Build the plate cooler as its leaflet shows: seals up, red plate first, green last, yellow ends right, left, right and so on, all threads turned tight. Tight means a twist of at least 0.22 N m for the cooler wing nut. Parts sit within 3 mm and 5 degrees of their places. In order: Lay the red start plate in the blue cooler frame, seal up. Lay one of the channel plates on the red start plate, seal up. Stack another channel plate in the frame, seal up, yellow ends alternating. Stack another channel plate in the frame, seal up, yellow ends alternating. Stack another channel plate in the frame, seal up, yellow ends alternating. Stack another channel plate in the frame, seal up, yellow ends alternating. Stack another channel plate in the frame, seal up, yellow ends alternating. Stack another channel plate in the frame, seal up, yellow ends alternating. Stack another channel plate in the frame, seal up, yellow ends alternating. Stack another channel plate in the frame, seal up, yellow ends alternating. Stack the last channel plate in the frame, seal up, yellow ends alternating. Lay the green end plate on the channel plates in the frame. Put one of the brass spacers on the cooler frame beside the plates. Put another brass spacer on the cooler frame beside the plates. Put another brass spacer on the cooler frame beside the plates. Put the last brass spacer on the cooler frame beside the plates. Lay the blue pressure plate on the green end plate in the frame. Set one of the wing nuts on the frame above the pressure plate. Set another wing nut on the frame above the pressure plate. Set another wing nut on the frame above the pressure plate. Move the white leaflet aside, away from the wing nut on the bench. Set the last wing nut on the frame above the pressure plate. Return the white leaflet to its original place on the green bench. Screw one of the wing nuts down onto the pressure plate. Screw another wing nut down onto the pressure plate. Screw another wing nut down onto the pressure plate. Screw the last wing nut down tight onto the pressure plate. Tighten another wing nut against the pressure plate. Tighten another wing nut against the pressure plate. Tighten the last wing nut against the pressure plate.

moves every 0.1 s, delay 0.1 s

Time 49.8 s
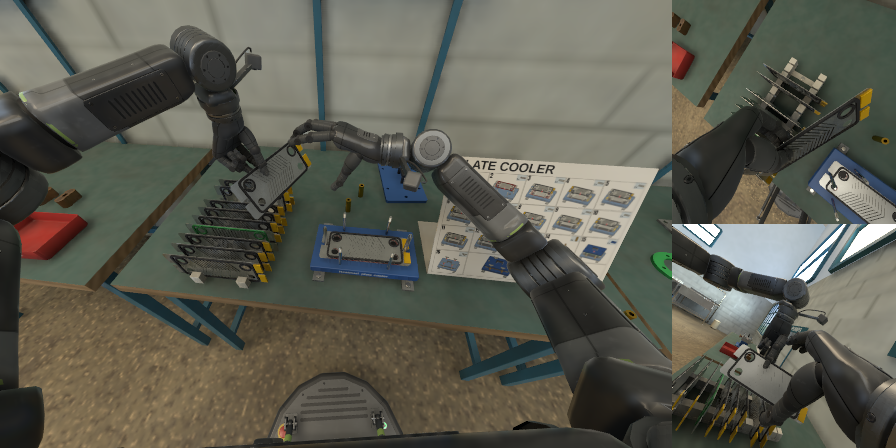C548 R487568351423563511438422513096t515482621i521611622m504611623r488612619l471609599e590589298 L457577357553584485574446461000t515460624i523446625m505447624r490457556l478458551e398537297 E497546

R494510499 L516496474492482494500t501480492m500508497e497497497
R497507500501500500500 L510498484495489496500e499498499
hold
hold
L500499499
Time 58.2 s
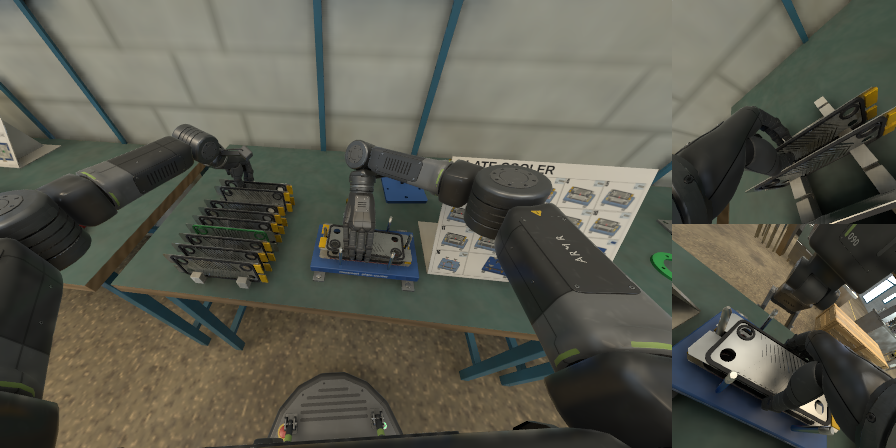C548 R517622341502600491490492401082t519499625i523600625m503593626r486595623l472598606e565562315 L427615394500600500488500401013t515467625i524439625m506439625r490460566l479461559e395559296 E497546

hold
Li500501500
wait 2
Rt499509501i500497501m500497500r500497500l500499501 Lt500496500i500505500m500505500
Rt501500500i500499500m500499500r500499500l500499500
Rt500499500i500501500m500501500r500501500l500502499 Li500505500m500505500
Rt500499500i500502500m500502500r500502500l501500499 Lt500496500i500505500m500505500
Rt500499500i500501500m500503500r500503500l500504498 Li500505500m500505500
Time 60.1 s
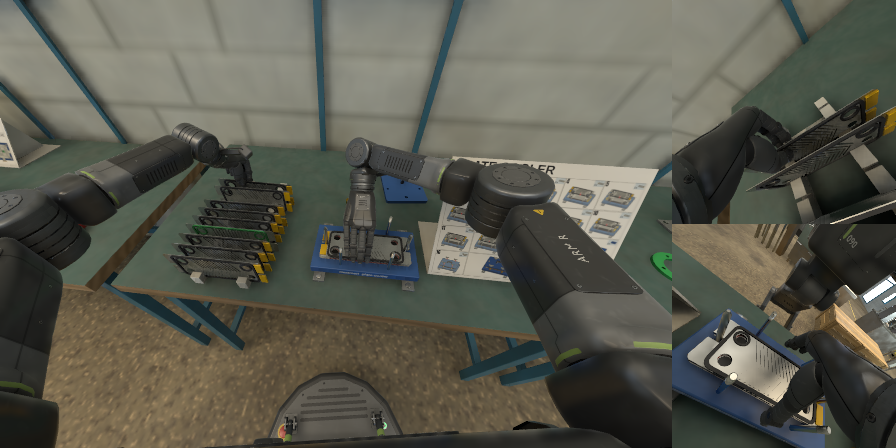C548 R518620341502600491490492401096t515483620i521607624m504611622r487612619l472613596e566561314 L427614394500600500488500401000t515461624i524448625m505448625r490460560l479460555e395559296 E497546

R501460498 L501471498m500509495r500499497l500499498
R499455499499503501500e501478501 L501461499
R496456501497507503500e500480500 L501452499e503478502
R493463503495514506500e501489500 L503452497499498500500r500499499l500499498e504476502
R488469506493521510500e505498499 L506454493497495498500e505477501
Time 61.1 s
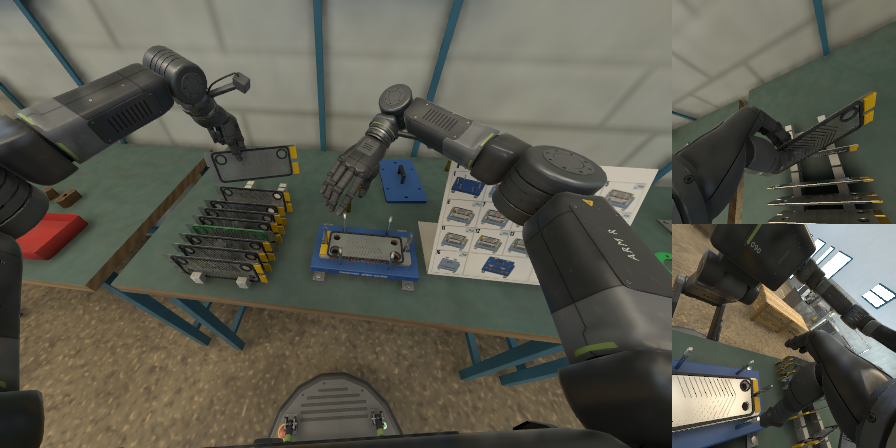C548 R505585345464591480442462428096t515482620i521607624m504611622r488612619l472609599e577555312 L437581381515598487526483405000t515461624i524448626m505448625r490457556l478458551e395541296 E497546

R484479505490529514500e526534489 L527494465487468490500
R483479505490529514500e524538486 L526495465486468490500
R483478504490529515500e522535485 L526494465486469490500
R483479504490529515500e523527484 L526494465487469490500
R482479504490528514500e523518484 L526494464487469489500
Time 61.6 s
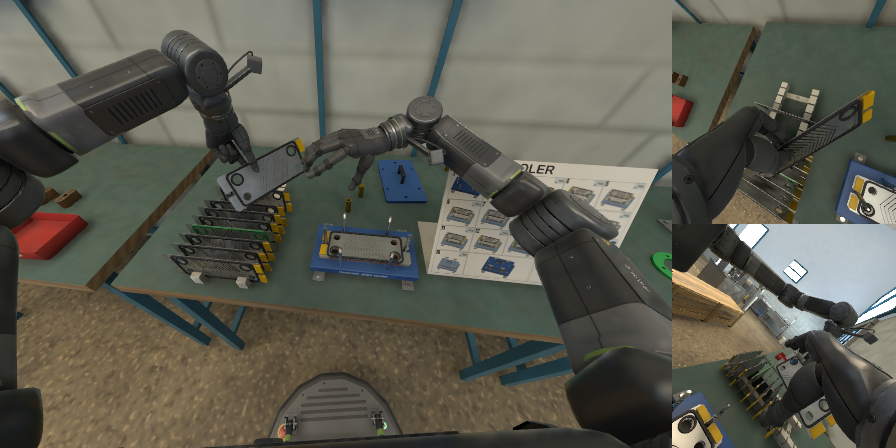C548 R495575349437577490429437469096t515482620i521607624m504611622r488612619l472609599e587569307 L450579364540590481564458436000t515461624i524448626m505448625r490457556l478458551e396538296 E497546

R482482503491526513500e519513486 L526495464487470489500
R483488502493523512500e514511488 L524495466487471490500
R484497501495518509500 L521495471489475492500
R487508500497510505500 L515497479492482494500
R491512500499504502500 L509498488495490496500
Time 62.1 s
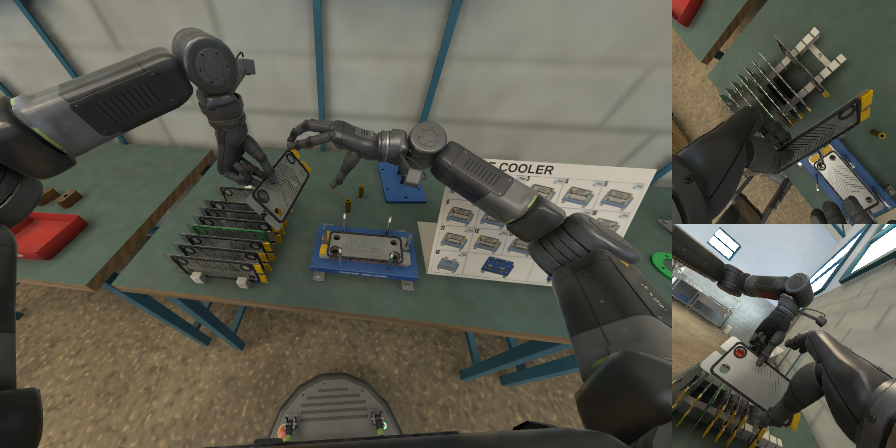C548 R486569352423563508438422506096t515482620i521607624m504611622r488612619l472609599e596576301 L463576348561579491577438484000t515461624i524447626m505448625r490457556l478458551e396538296 E497546

R494511500 L503499494
R496506499 L501499498499499499500
hold
hold
hold
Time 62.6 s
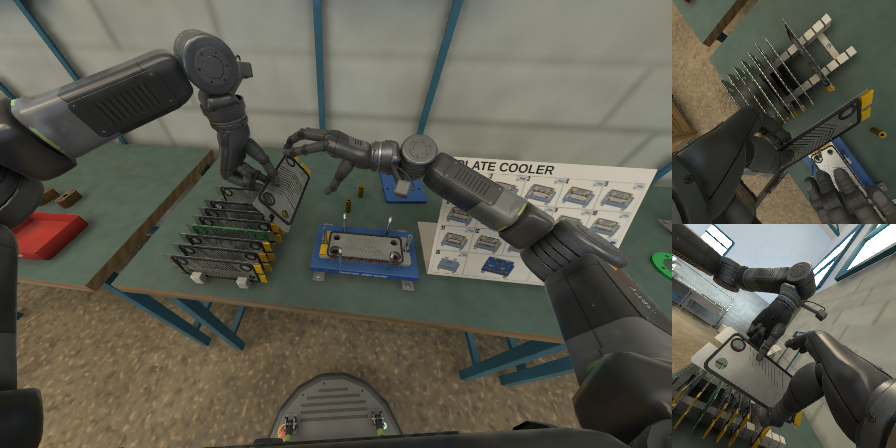C548 R484573352422562509439421508096t515482620i521607624m504611622r488612619l472609599e594579300 L465576346564577492576436491000t515461624i524447626m505448625r490457556l478458551e396538296 E497546

R496504499499500501500
R490509500497500502500
R483514501495501502500
R479517502494501502500 Lt501479491i497511495m500508496
R478518501495501502500
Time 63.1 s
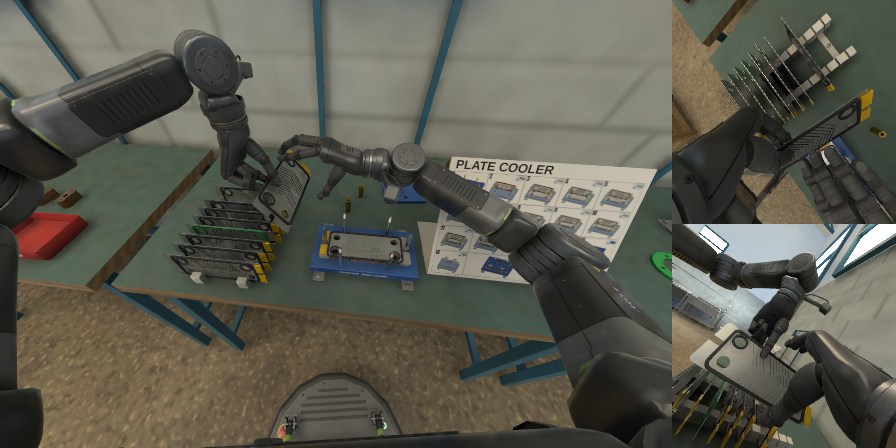C548 R477579353420560506441420514096t515482620i521607624m504611622r488612619l472609599e589584301 L465576346564577492576436491000t515461624i524447626m506448625r490457556l478458551e396538296 E497546

R481514500e485508504
R486510499 L500498498
R491506499500500500500
R496503499
hold
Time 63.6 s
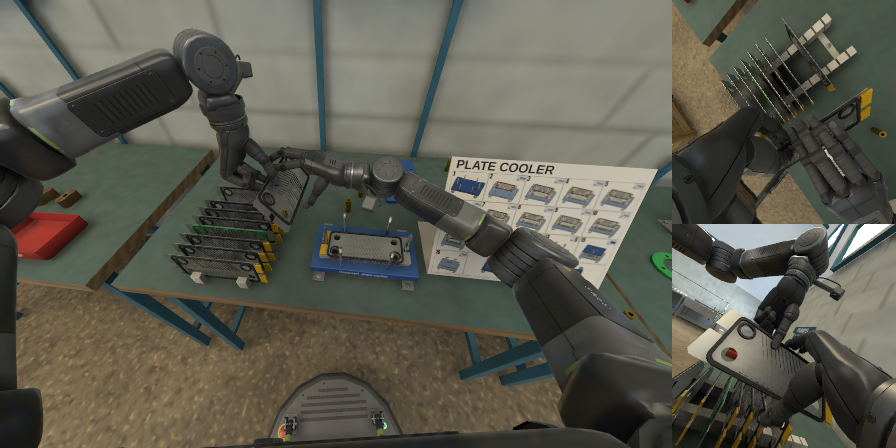C548 R470584353420559505442420516096t515482620i521607624m504611622r488612619l472609599e584586303 L465576346564577492576436491000t515461624i523447626m506448625r490457556l478458551e396538296 E497546

Ri500504497
Ri500506496
Rt500506503i500501500m500495502r500494502l500498502
Rt501508503i501500500m500492501r499492502l498497502
Rt502511503i502492503m499492501r498492502
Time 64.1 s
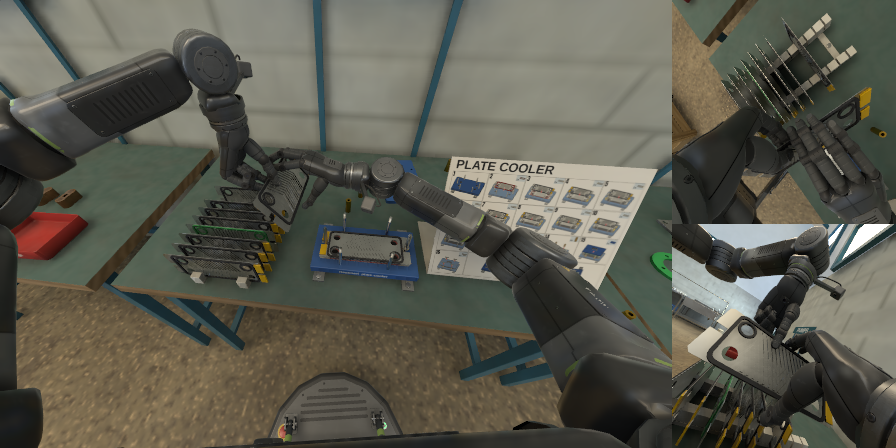C548 R470584353420559505442420516096t515486622i521608623m504607624r487607620l471608600e584587303 L465576346564577492576436491000t515461624i523447626m506448625r490457556l478458551e396538296 E497546

Rt502518504m499492501r497492502l500495503
Rt502516504i501492503m499493501r498492502l501494503
Rt502515503i501492502m500493501r500492501l501494503
R500499499t502516502m500493501r501492501
Rt502519502m500493500r501492501
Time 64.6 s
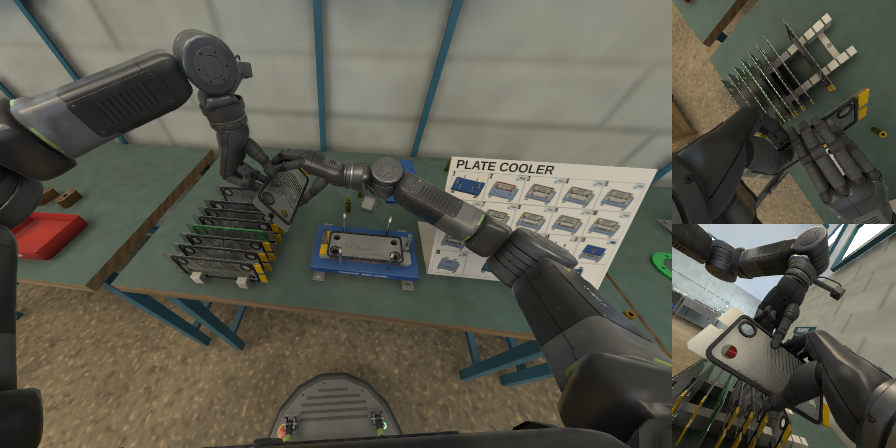C548 R470584353420559505442420516087t518498626i523602625m503598625r485599622l472596607e584587303 L465576346564577492576436491000t515461624i523447626m506448625r490457556l478458551e396538296 E497546

Rm500493500l500502499
Rt500518502
Rt499518502
Rt498518502m500495500 Li497513495m500507497
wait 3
Rt499509501i500497501m500497500r500497501l500501500
Rt501500500i500500501m500499500r500499500l500499500
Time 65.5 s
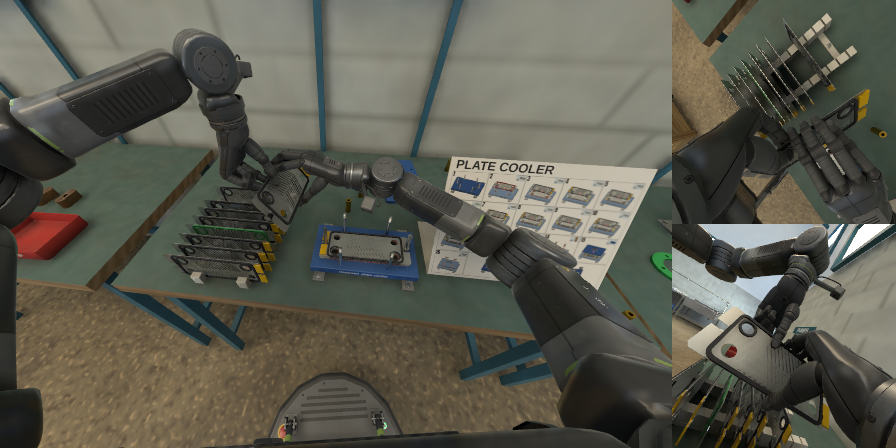C548 R470584353420559505442420516087t519498626i523602625m503597625r485598622l473595607e584587303 L465576346564577492576436491000t515461624i523447626m507448625r490457556l478458551e396538296 E497546

Rt500499500i500501500m500501500r500501500l500501500
Rt500499500i500501500m500502500r500502500l500502499
Rt500499500i500502499m500503500r500503500l500503499
Ri500502499m500503500r500503500
Rt499492496i500509495m500512498r501510498l500509495
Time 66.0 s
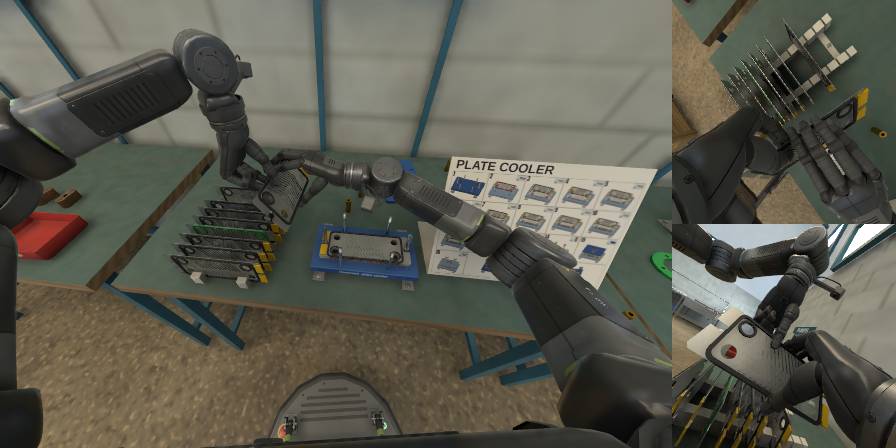C548 R470584353420559505442420516093t518493625i523604625m503599625r485600622l473597606e584587303 L465576346564577492576436491000t515461624i523447626m507448625r490457556l478458551e396538296 E497546

Rt498487494i499513494m501512498r502511497l500509495
Rt497487493i499514492
Rt498495498i499508495m501503499
Rt500500501i500502499l499504497
R500499499
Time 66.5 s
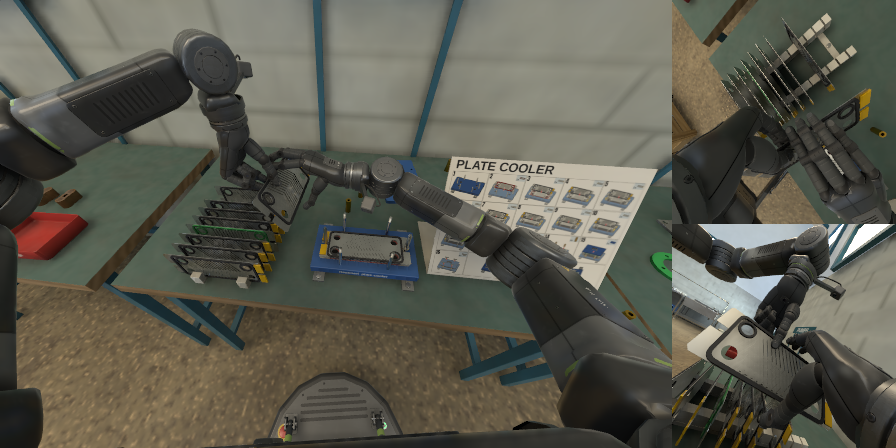C548 R470584353420559505442420516096t516481619i521613621m504611623r487611619l472606601e584587303 L465576346564577492576436491000t515461624i523447626m507448625r490457556l478458551e396538296 E497546

Rt499501500l499503498
hold
Ri500502499l499504497
Rl500502499
R500499499499499499500
R500500499497498497500i500502499
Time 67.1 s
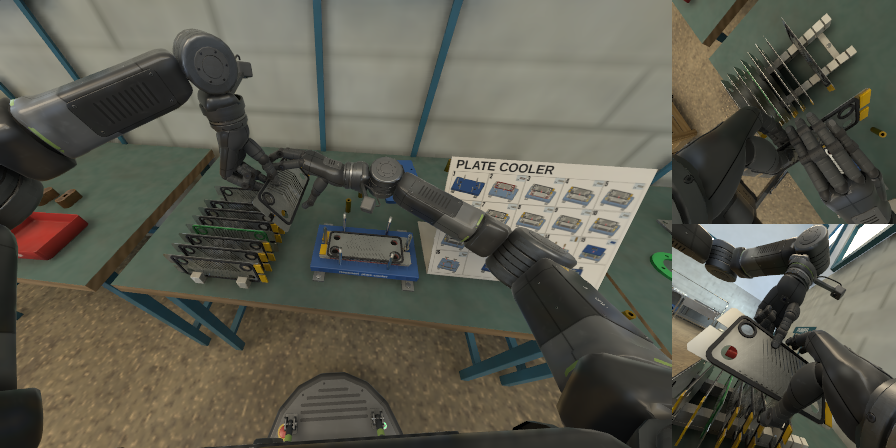C548 R470584353420559505442420516096t515483620i521611622m504611623r487612619l472609599e583587303 L465576346564577492576436491000t515461624i523447626m507448625r490457556l478458551e396538296 E497546

R500500499497498497500
hold
R500499499499500500500l500499500
hold
hold
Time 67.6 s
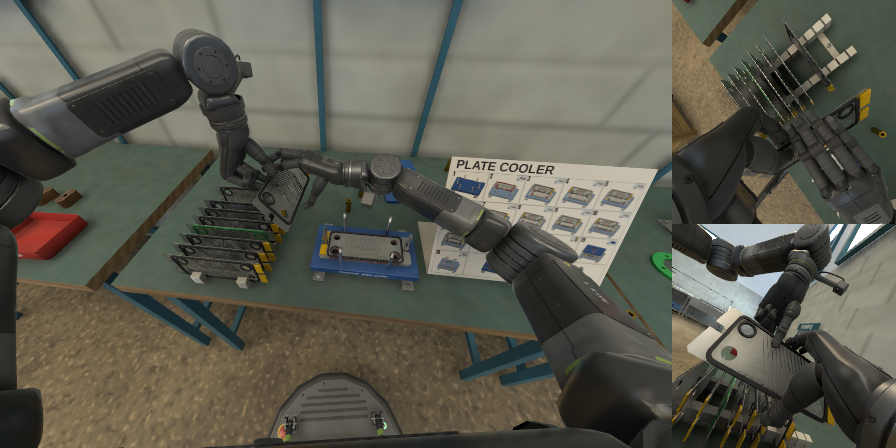C548 R470585353422562501439423517096t515483620i521611622m504611623r487612619l472609599e583584304 L465576346564577492576436491000t515461624i523447626m507448625r490457556l478458551e396538296 E497546

Rt501509504i500499501m500492502r500492502l498498502
Rt501506503i501493503r499492502
Rt502511504i502492503m499492501r498492502
Rt502515504i501492503m499492501r498492502l500498502
R501499498t502516504i502492503m499492501r499492501l500498502
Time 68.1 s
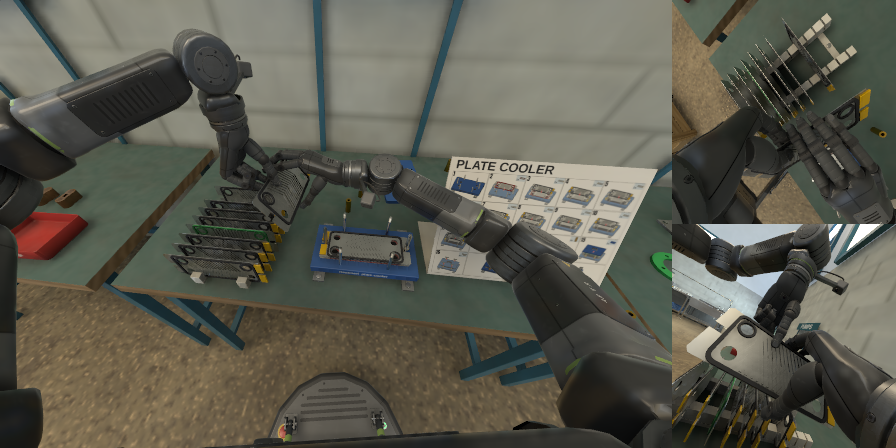C548 R470585353421562501439423518096t516492624i522605624m503603624r486603621l470607601e583584304 L465576346564577492576436491000t515461624i523447626m507448625r490457556l478458551e396538296 E497546

R501499498t501513502i502492502m500493500r500492501l501497502
Rt502518502m500493501r501492501l501496502
Rt502519501m500494500r501492501
Ri501494502m500494501
Rm500494500l501498501
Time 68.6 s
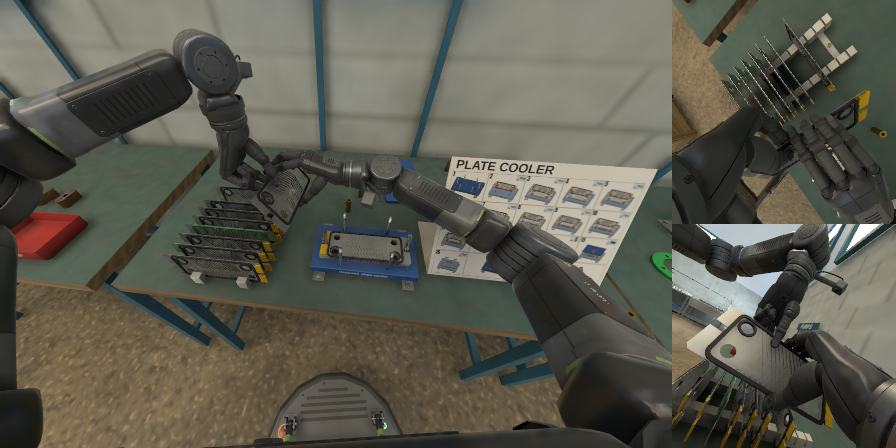C548 R470585353422562501439423518085t518499626i524603625m503595625r485596623l471602604e583584304 L465576346564577492576436491000t515461624i523447626m507448625r490457556l478458551e396538296 E497546

Rt499516501i500493502l501498501
Ri500491503
Lt500485494i498510496m499505497
Lt500495498i500503499m500502499
Lt500501500i500499500m500499500
Lt500501500i500499500m500499500
Lt500502500i499498500m500498500
Lt500502500i499498500m500498500
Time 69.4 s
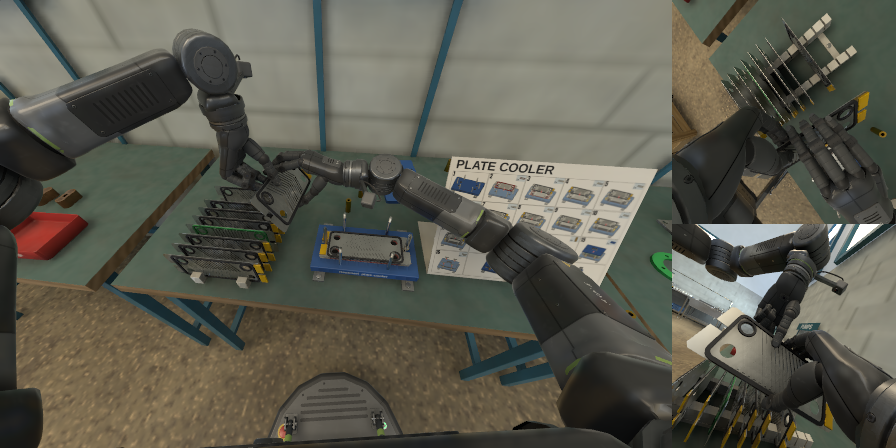C548 R470585353421562501439423518084t519499625i524604625m503593625r485595623l472600605e583585304 L465576346564577492576436491003t515463624i523444626m507446626r490457556l478458551e396538296 E497546

Lt500506500i500492500m500493499r500501501l500501501
Lt500508500i501487500m500489499r500501502
Lt500505500i501492499m499489499r500502506l500501504
Li500498499m499495500r500501504l501501504
Li500503499m499500500l501501506
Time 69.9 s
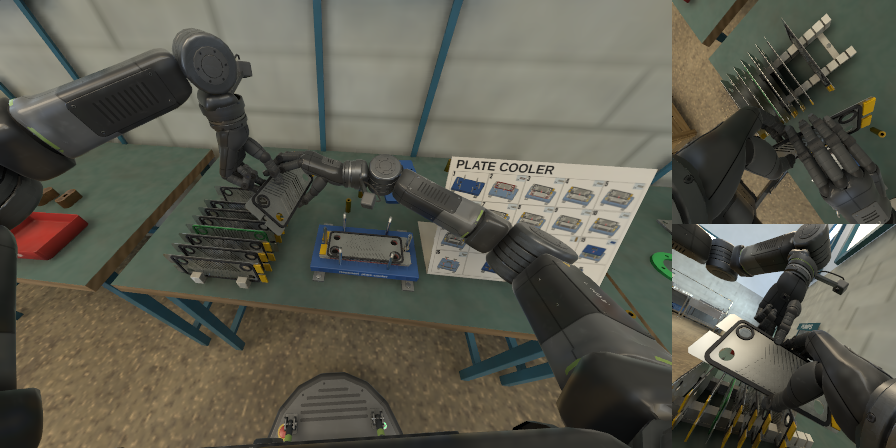C548 R470585353422562501439423518084t519499625i524603625m503593625r486595623l472600605e583585304 L465576346564576492576436491022t515470624i524433626m507434625r490459560l478460553e396538296 E497546

R500498499e497507499 Lm500503501r500502503
Re493515496 Lr500502503l500501504e500497499
Re490520494 Lr500501503l500500502
Re488520493
Re488520493 Lr500500502
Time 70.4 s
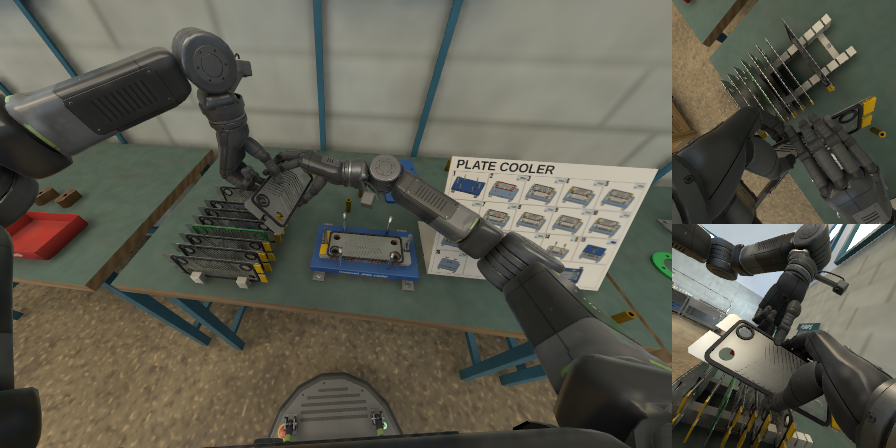C548 R470585353422562501439423518084t519499625i524603625m503593625r486595623l472600605e581590302 L465576346564577492576436491019t515470624i524436625m506436626r490461564l478461559e396537296 E497546

R502499499 L498496500r500500502
R504501498 L494492500r500499501
R511504496499503498500 L487486502501502500500
R518508493497507496500 L481483505502505501500
R520508493496511495500 L482487508504509503500
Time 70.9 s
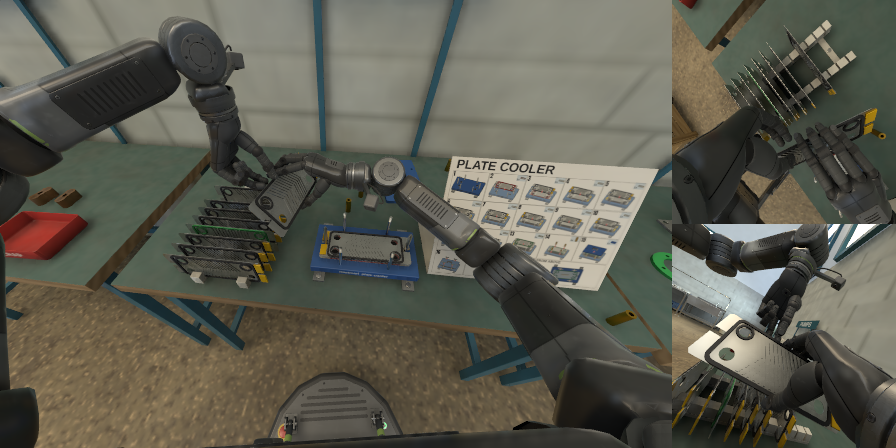C548 R473587352423564502438424521084t519499625i524603625m503593625r486595623l472600605e580595300 L460572347564577491576436489019t515470624i524436625m506436626r491460566l478461559e395536295 E497546

R518505493495512494500 L486497510505511504500
R517504494494513494500 L488503512505513504500
R516504495494513493500 L488504513505513504500
R515503494494512494500 L489504512506513505500
R514502493494512494500e517478497 L490506511506514505500
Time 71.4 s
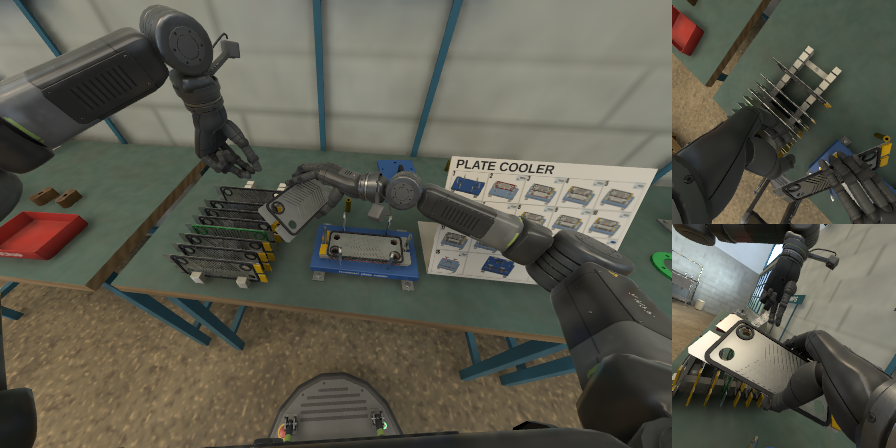C548 R482591350433573513437435542084t519499625i524603625m503593625r486595623l472600605e597582297 L452572353556582485575443467019t515470624i524436625m506436626r491460566l478461559e394536294 E497546

R513503493494512494500e510498494 L491507511506514504500
R513502495495512494500 L491507511506513504500
R513502496495512494500 L491506512506513504500
R515503495494514493500 L489507514507516505500
R522506493490521489500 L484513521510524508500e497504498
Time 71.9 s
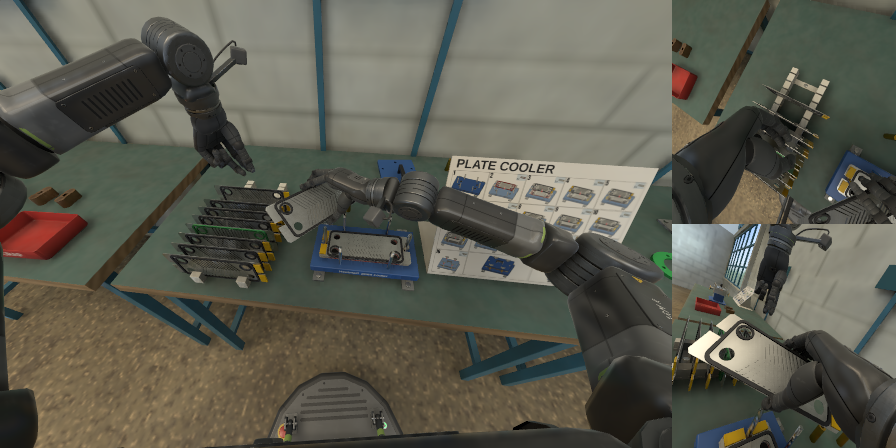C548 R491593347446582519444448564084t519499625i524603625m503593625r486595623l472600605e602581293 L446576361543588480565455439019t515470624i524436625m506436626r491460566l478461559e393538294 E497546

R530508491487528486500 L479518528513532510500e495508498
R534509490486532484500 L476520532515537511500e493512497
R534510490486532484500 L475520532516537511500
R534511491486531483500 L474522531516537512500
R532511492486530483500 L476523529515535511500
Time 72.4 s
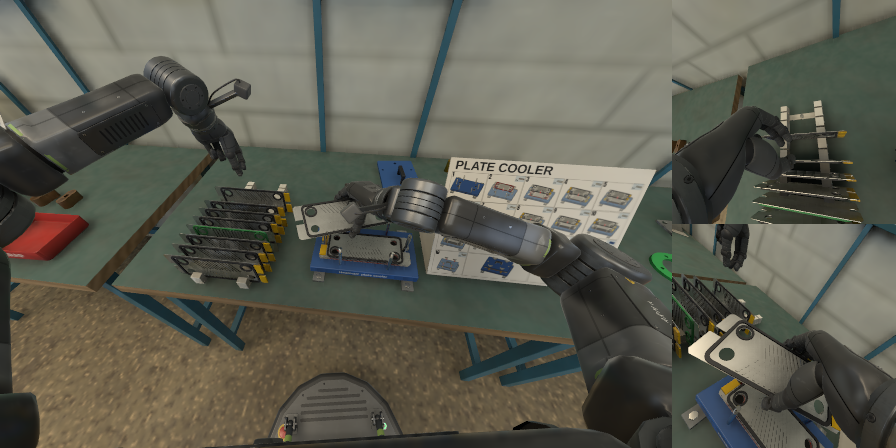C548 R508600343477596518475476594084t519499625i524603625m503593625r486595623l472600605e600582295 L434587377515598485524481405019t515470624i524436625m506436626r491460566l478461559e391543293 E497546

R527511492488525485500 L481525523512528508500
R521511493491519489500 L487526515509520506500
R513509496494511493500 L494521507505511503500
R505506498497504496500 L499514502
R502503498 L501506499501500500500
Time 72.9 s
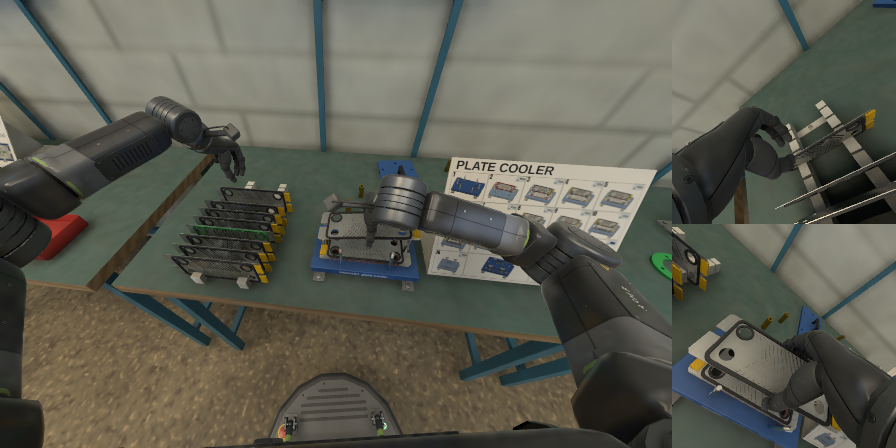C548 R520606340500600506508494600083t519499625i524603625m503593625r486595623l472600605e594580300 L426600386500600497487497401019t515470624i524436625m506436626r491460566l478461559e389553292 E497546

hold
R501499499500500500500 L501499499
hold
R500500499500500502500 L501500499t500498500i500503500m500503499
R501504498501500507500 L501506499t501497500i500501500
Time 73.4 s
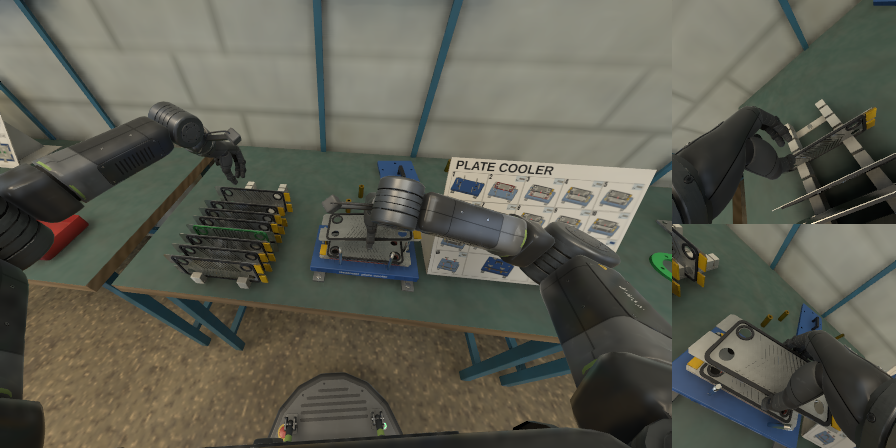C548 R520607340500600505508495600083t519499625i524603625m503593625r486595623l472600605e593581300 L426602386500600498487498401018t515470624i524437625m506437626r491460566l478461559e389554292 E497546

R502508498502500511500e517507487 L501512499t501491498i499504499m500506498r500500498l501500498e500503500
R502512498502500510500 L501518499t501500500i500501500m500501500r500500501l501500500e500505500
R502515499501500506500 L501520499t501494498i500504499m500503499r500500499l500500499
R501520499 L500519499t499503501i501500500m500498501r500500501l500500501
R500522499 L500515499t500498500i500501500m500501500
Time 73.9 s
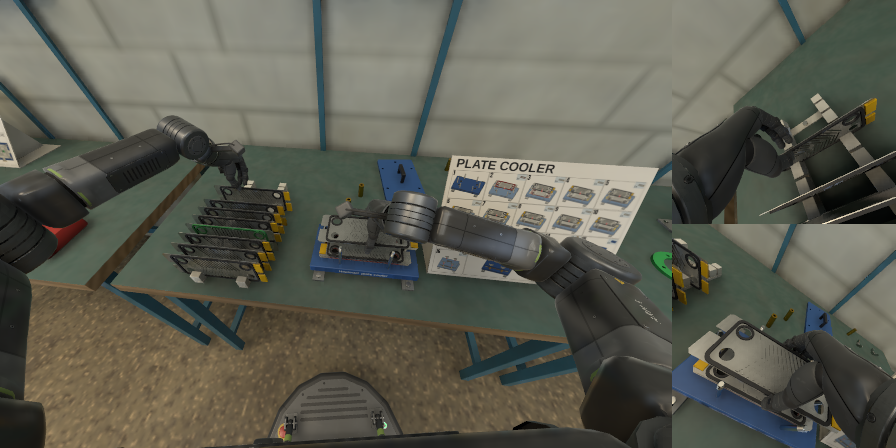C548 R520612340487599508509493599083t519499625i524603625m503593625r486595623l472600605e599584295 L426609386500600498487498401009t516464623i523441625m506441624r491460565l479461558e388555292 E497546

R500520499 L500511499t500493498i499502499m500504499r499500498l500500498
R501516499 L501507499t501489497i499504499
R501508499 L501503499t499504501i500498501m500498501r500500501l500500501
L501500499t499508503r500500502l500500502
Lt499509502m500495501
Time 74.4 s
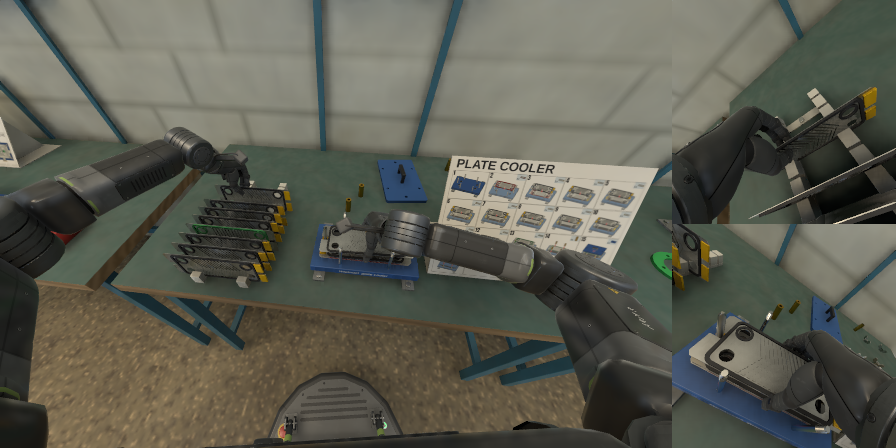C548 R520621340487599508509494599083t519499625i524603625m503593625r486595623l472600605e600589292 L426614386500600498487498401006t515463623i523441625m506442624r490460565l479461558e389558292 E497546

R500499499 Lt500504501r500500501
Lt501500500m500499500
hold
Lt500499500
Rt499511501i500495501m500497500r500496500l500498501 Lt500496500i500504500m500503500
Rt500503500i500499500m500499500r500499500l500499500 Lt500494500i500505500m500505500
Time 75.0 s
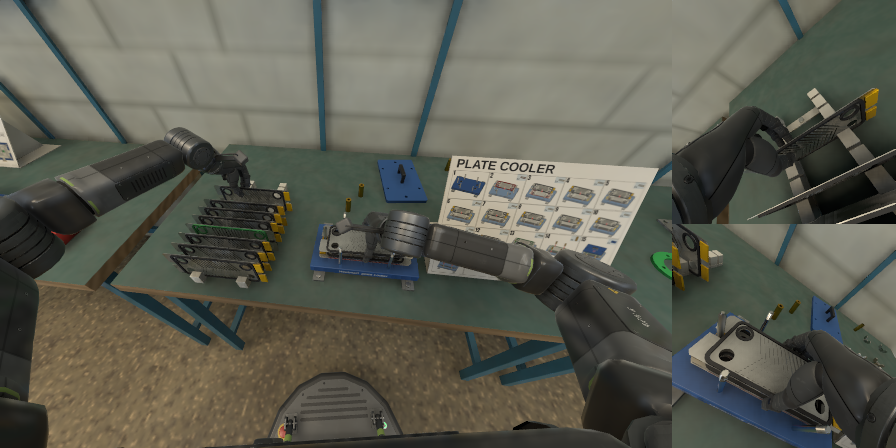C548 R520621340487599508509493599083t519499625i524603625m503593625r486595623l472600605e600589292 L426614386500600498487498401014t515468625i523439626m506439625r490460566l478460559e389558292 E497546

Rt500499500i500501500m500501500r500501500l500501499 Lt500494500i500506500
Rt500499500i500502499m500502500r500502500l500503498 Lt500494500i500506500m500505500
Rt500499500i500502499m500502500r500502500l500504498 Lt500495500i500506500m500505500
Rt500499500i500503499m500502500r500502500l500504498 Lt500500499i500502499m500505500
Rt499494499i500507497m500508500r501504500l500507496 Lt500493498i499504498m500502499
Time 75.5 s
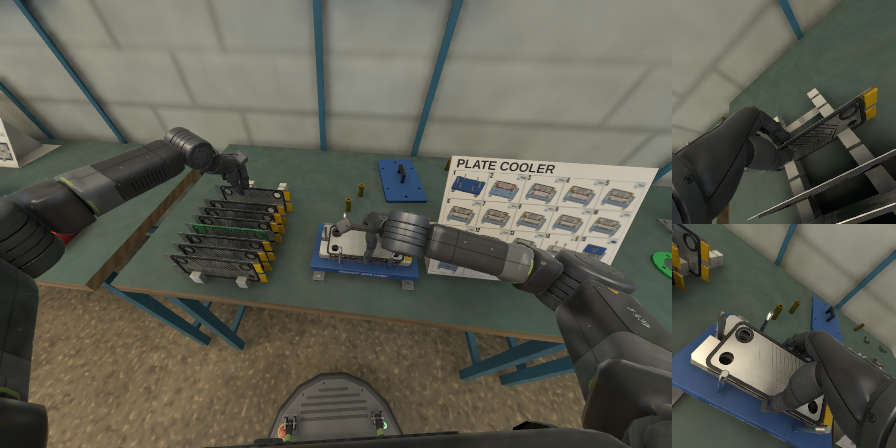C548 R520621340487599508509493599088t519497625i524604624m502596625r486597622l471602603e600589292 L426614386500600498487498401001t515462625i524446627m507446626r490460566l478460559e389558292 E497546

Rt498487496i498511494m501517497r501510498l501511493 Lt501484494i499507497m499504497r500500498l501500498
Rt498488496i498507496m502519496r501513497l501511492 Lt502476491i498510497m499507496r500500497
Rt498492496i498503498m501510497r501510497l500507495 Lt503476490i497511495m499509495l501500497
Ri498498501m501501499l500501499 Li497512495r500500497
R501498499t499498499i499497502l500499501 L500498499r500500497l500500498
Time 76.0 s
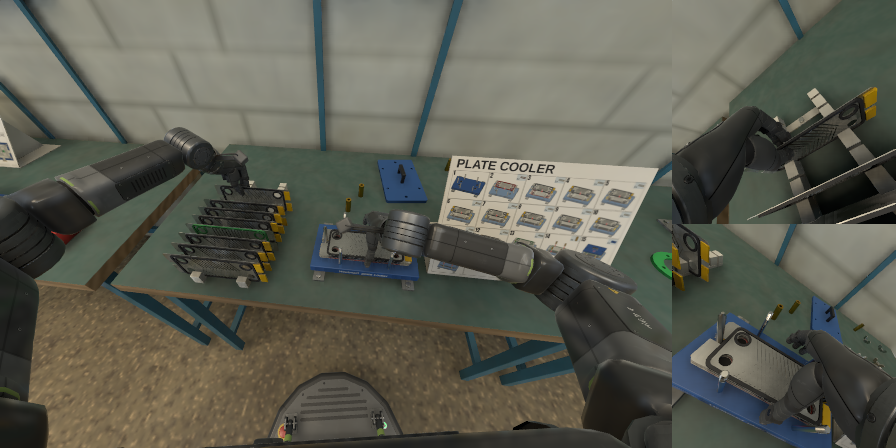C548 R520621340487599508509493599096t516484621i522613620m504614622r487611619l472614595e600589292 L426614386500600498487498401000t515460624i524446626m506446625r490460563l479460556e389558292 E497546

R501494499t501499500 L500495499r500500497l500500498
R501485499t499499500 L501490499t502478491r500500497l500500498
R500474499 L501482499
R500462499501499501500t499500500e498481510 L501474499i496512495r500499497l500499498
R498453500502497501500l500498501 L500466499
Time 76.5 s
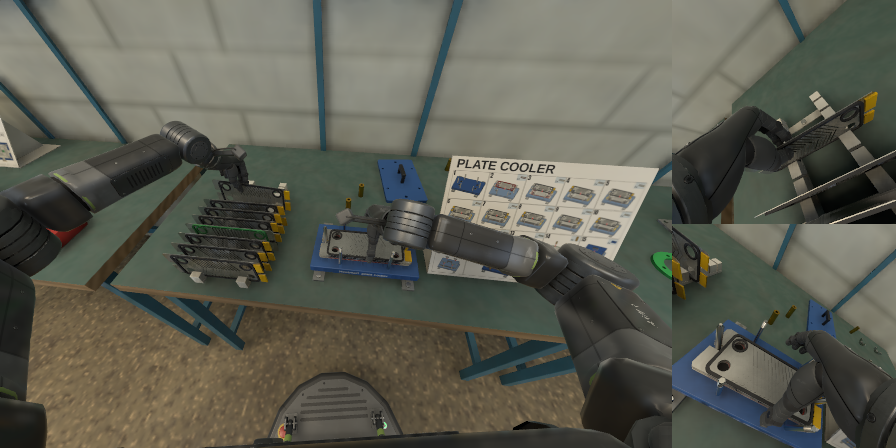C548 R520611340487599508508493599096t515483620i521611622m504612622r487611619l472613596e600584294 L426608386500600498487498401000t515460625i525447626m506446625r490460559l479460554e388556292 E497546

R494455501505492503500l500497502 L500457499
R489461502508485505500l500497502 L501452498r499499499l500499498e502478501
R484469504512478507500 L505454496499496499500
R481473506515474509500 L509459491497491497500
R480477506516472510500 L516472484493483495500r500499499
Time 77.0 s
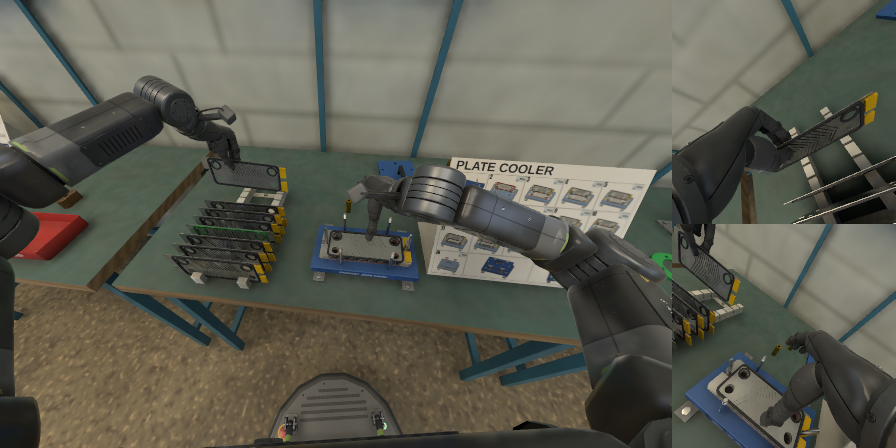C548 R513593342476595517484478596096t515483620i521611622m504612622r487611619l472609599e602578295 L427589385501600497491497400000t515460624i524447626m506446625r490459557l478459551e389548292 E497546

R479476506516472511500 L521482478490476493500
R479476507516472511500 L525490474488472491500
R479477507516471511500 L526492472488470490500e507489505
R480479507516473510500 L525494473488470491500e508490504
R481480507515475510500 L523494474488471491500e508491504
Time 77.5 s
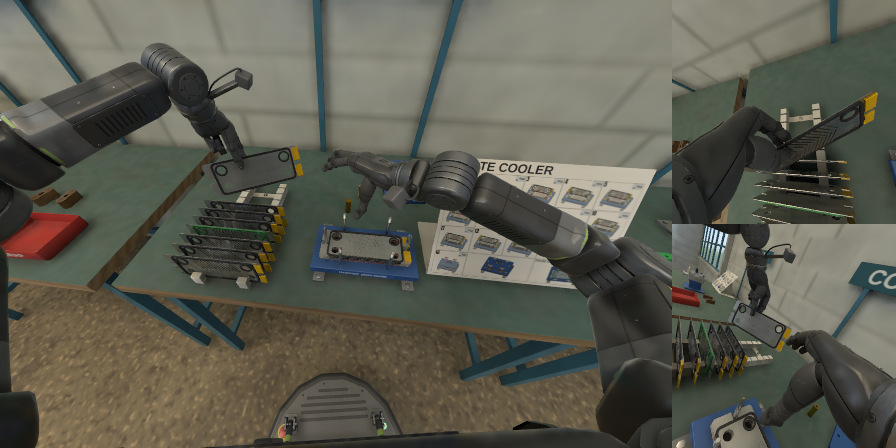C548 R499579347446581523444445562096t515483620i521611622m504612622r487611619l472609599e608577290 L440581371523596483540474412000t515460624i524446626m506446625r490458556l478459551e392541294 E497546

R483482507513478509500 L521496477489475492500
R485483507511481508500 L519496479491478493500
R486484507510483507500e480517511 L517496480492480494500
R485486506511482507500e469534511 L519495478491478493500
R483488505512480508500e460535513 L523494473489473491500
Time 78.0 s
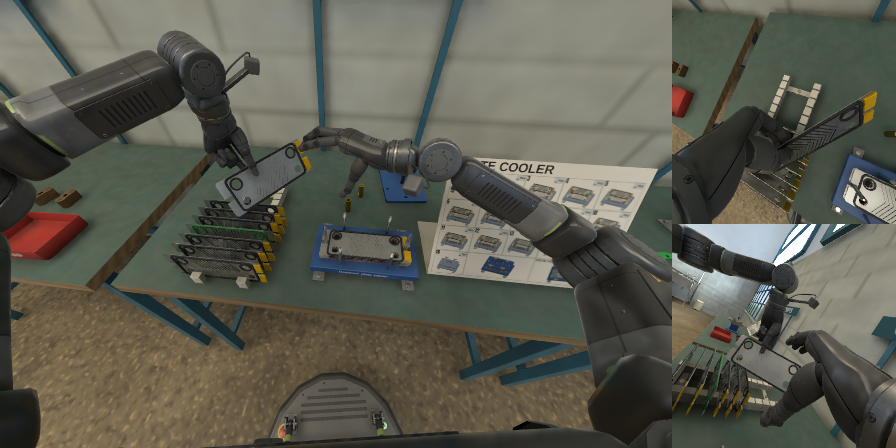C548 R491570350430569517437429530096t515483620i521611622m504612622r487611619l472609599e604576294 L450579361542589481565456438000t515460624i524446626m506446625r490458556l478459551e394538295 E497546

R484495504510484507500 L525494471488471490500
R487506502506490504500 L525495471488471490500
R491512501 L521496475490475492500
R494510500 L515496482492483494500
R497506499 L508497490495491497500
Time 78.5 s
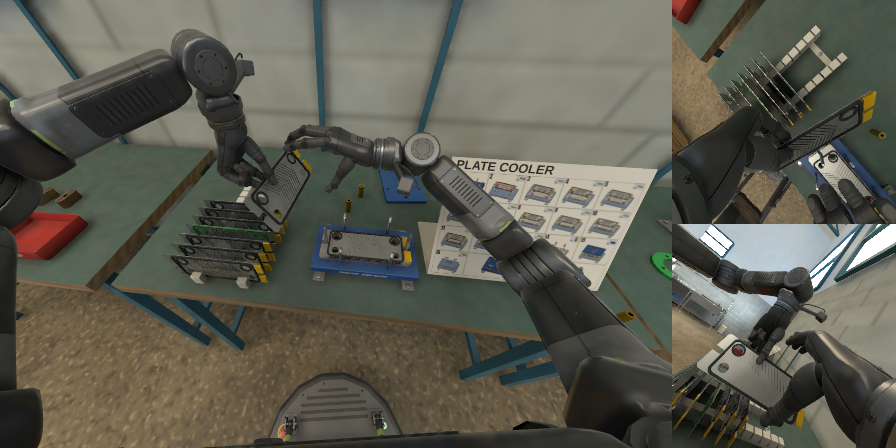C548 R484572352422562509439421508096t515483620i521611622m504612622r487611619l472609599e589590299 L463576347562578491576437484000t515460624i524446626m506446625r490458556l478459551e396539296 E497546

hold
L501499498
hold
hold
R497502499500500501500
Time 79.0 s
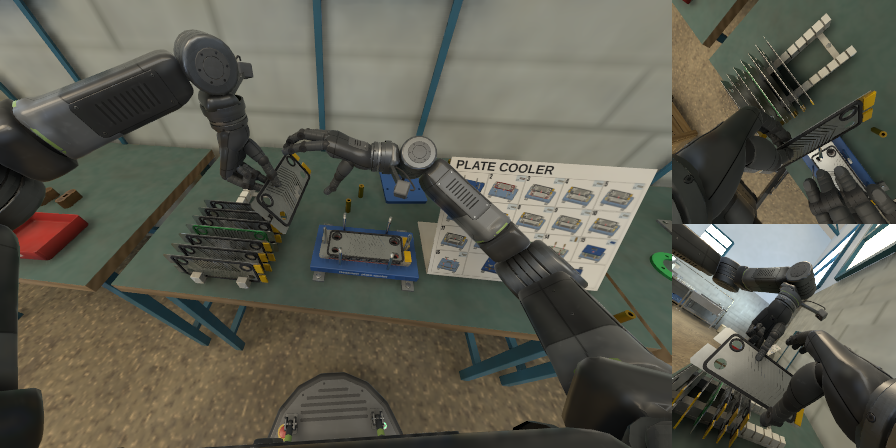C548 R484573352422562510439421508096t515483620i521611622m504612622r487611619l472609599e588591298 L465576346564577491576436490000t515460624i524446626m506446625r490458556l478459551e396539296 E497546

R493506499499501501500
R486511500498502502500
R480516500497503503500
R477518500497502503500
R479515500498501502500
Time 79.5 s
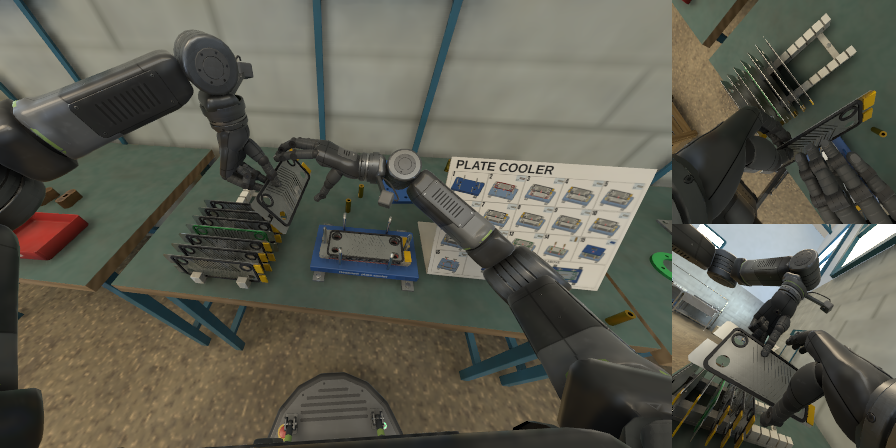C548 R477579353420559510442420513096t515483620i521611622m504612622r487611619l472609599e584594298 L465576346564577491576436490000t515460624i524446626m506446625r490458556l478459551e396539296 E497546

R484512501 L500498499
R488508500500501500500
R493505499
R498501499
hold
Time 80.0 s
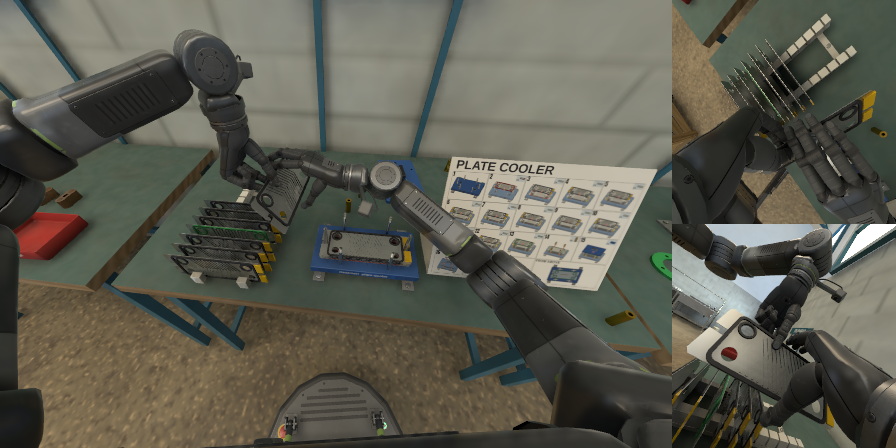C548 R470584353420559510443419514096t515483620i521611622m504612622r487611619l472609599e578598298 L465576346564577491576436490000t515460624i524446626m506446625r490458556l478459551e396539296 E497546

R501498499
Ri500498501m500498502r500499501l499498502
Rt500509504i500492503m500492502r500492502l498497502 Lt503478491i497513494m499508496r500499499
Rt501506502i501492502m499492501r499492502
Rt502513503i502492502m499492501r497492502l499498502
Rt503518504i501492502m499492501r498492502l500498502
